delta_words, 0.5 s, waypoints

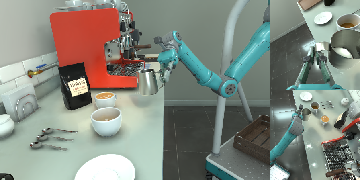R 97 206 663, -28 48 -83, -84 30 45, 4. Camera 373, -2 35 94, 100 6 0

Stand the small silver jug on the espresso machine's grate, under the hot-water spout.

R left 8 up 4 away 21 cw 2 tipleft 1 close 4
